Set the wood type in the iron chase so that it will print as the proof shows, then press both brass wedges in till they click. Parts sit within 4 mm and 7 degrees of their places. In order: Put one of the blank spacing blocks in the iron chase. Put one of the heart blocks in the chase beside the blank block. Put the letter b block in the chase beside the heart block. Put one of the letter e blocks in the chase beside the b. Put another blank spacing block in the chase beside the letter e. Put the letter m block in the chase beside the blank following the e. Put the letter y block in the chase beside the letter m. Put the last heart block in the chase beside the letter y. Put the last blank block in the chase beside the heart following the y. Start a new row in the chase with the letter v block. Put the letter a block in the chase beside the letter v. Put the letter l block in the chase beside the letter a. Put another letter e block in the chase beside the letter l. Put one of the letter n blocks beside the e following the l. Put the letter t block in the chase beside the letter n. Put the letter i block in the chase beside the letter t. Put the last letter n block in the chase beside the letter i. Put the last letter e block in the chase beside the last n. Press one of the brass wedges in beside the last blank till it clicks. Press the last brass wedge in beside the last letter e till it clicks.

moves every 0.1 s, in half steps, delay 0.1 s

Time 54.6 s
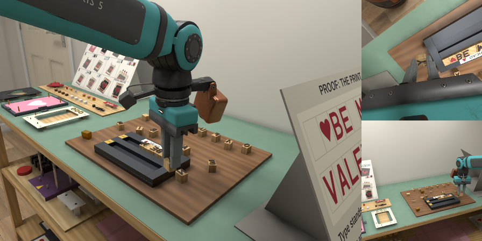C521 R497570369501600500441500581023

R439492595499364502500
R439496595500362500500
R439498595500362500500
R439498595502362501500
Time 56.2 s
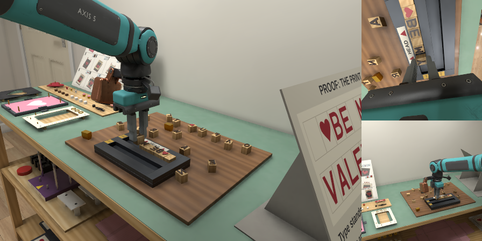C521 R475576405500600500434500425023

hold
R502500496
R504504495
R504508495
R503512497
R501514498
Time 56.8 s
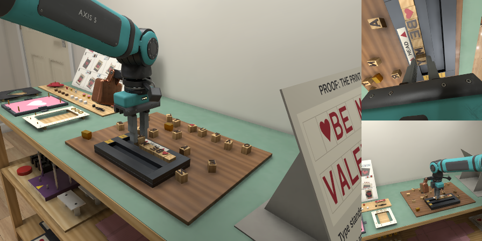C521 R476576405500600500434500425023

R499514497
R500512496
R503510495
hold
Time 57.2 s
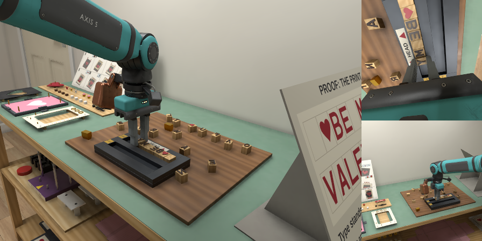C521 R476579405500600500434500425023

hold
hold
hold
R499498497500500500510
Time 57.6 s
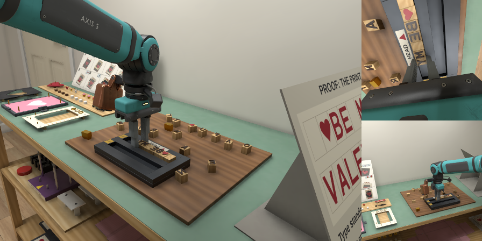C521 R476580405500600500434500425023

hold
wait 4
R500482500
R502466501
R514454513500504500500
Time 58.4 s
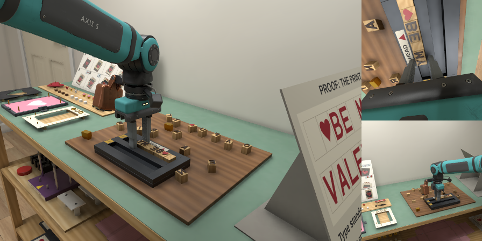C521 R476579405500600500434500425033

R530454529500510500500
R563462564500520500500
R593472595500530500500
R616482617500536500500
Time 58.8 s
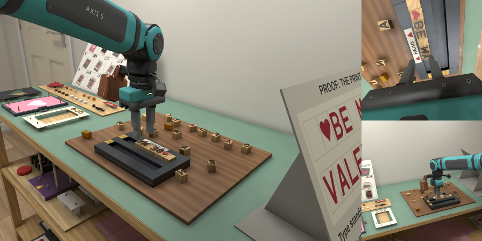C521 R480573408500600500431500428033

R627492627500540500500
R630500630501540498500
R627508627501538498500
R605522606501532498500
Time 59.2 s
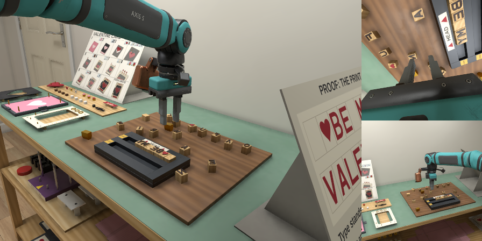C521 R497571426500600500418499442033

R579534578501524498500
R545530545
R523518522
hold
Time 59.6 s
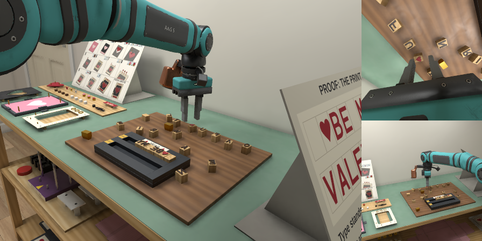C521 R511575440500600500411500455033

hold
hold
hold
R498512499
R498526499500498500500
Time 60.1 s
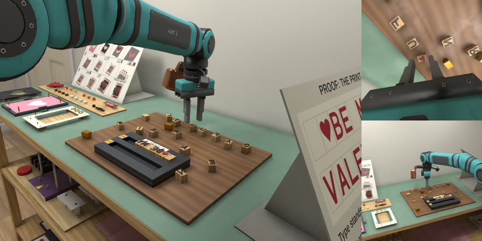C521 R513576441500600500410500456033

R498532499
R498530499
R499518497
hold
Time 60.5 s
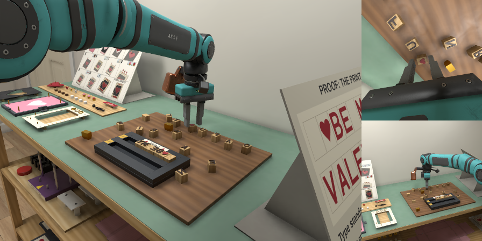C521 R513580441500600500411500455033

hold
R498498499500500500467
R498498499
hold
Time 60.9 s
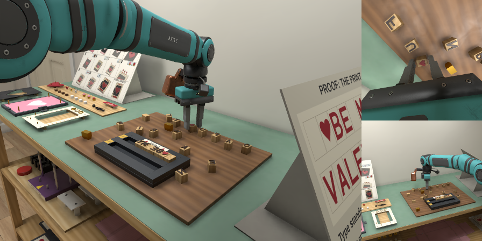C521 R513582441500600500411500455031

hold
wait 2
R498472499
R497450497500502500500
R491430491500514500500
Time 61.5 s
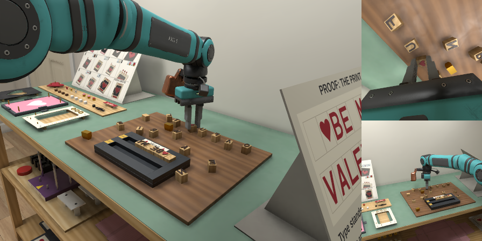C521 R513582441500600500411500455023

R481428485500534500500
R465438471500568500500
R449450459500598500500
R437468447501620498500
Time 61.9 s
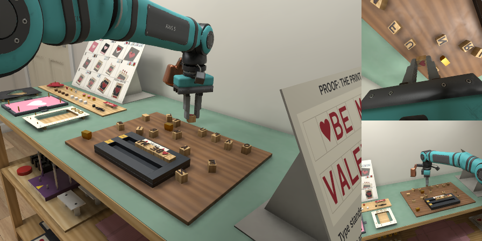C521 R511572440500600500405500468023

R431482444501630498500
R427492442501634498500
R427496442502636501500
R428496441502638501500
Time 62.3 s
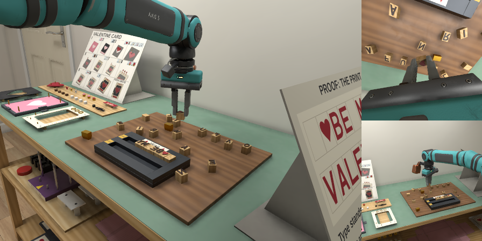C521 R501568432501600500405501530023

R428496441502638501500
R430496441500638500500
R428498441500638500500
R428498441500638500500
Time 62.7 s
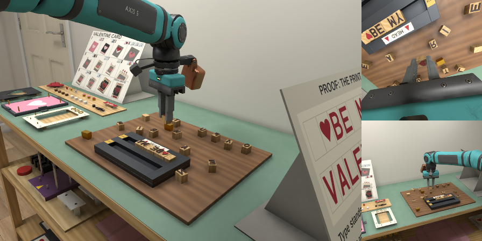C521 R491568423500600501448500585023

R428498441500638500500
R428500441499638502500
R431504444499632502500
R443514452499610502500
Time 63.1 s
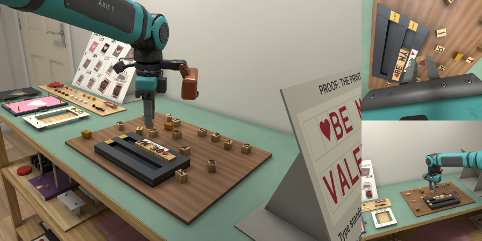C521 R480568415501600501517499599023

R458524463500582500500
R475534478500550500500
R487536490
R494528495
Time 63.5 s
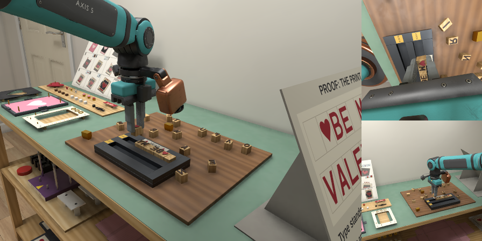C521 R473572409500600500563499578023

hold
hold
hold
hold
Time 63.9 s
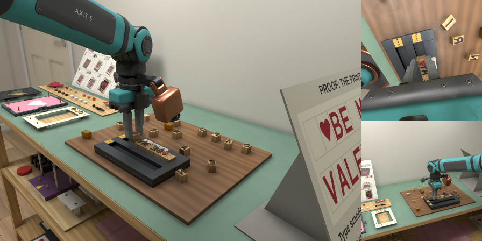C521 R472575408500600500566500575023

hold
R501502498
R502506496
R502510496
R502512496
R502512496
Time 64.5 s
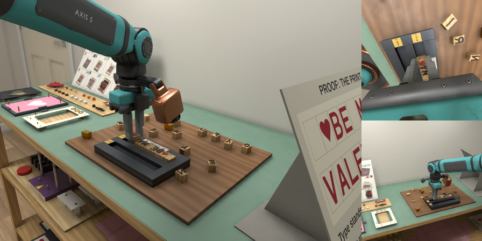C521 R472576408500600500566499575023

R502514496
R502512496
R502510496
R502506496
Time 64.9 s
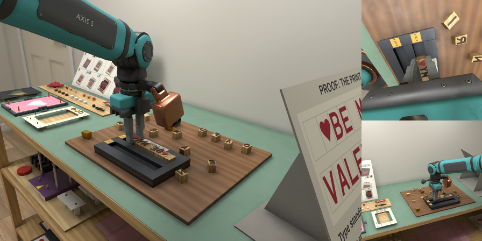C521 R473579408500600500566499575023

hold
hold
R499500497500500500510
hold
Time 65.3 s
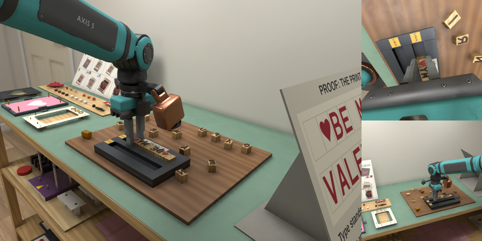C521 R473579408500600501566499575023

hold
hold
R501498498
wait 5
R501498498
hold
hold
R501482498
R500466500500498500500
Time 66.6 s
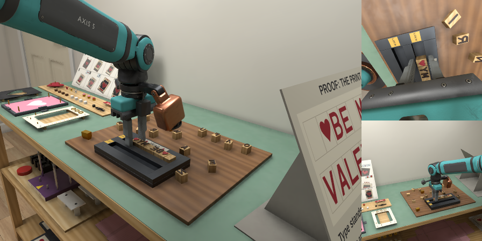C521 R473580408500600500566500575033

R500454515500486500500
R499452535500472500500
R499460574500444500500
R498472609500420500500
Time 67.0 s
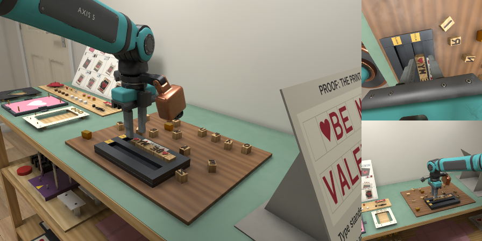C521 R473574410500600500560500580033

R496482637500402500500
R496490648500392500500
R496494652500390500500
R496498652500388500500
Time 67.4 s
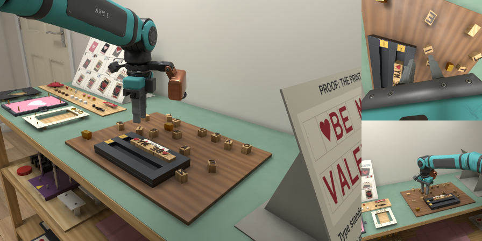C521 R473571427500600500523500597033

R498502653500388500500
R498510649502392501500
R498524624502410501500
R498534591502432501500
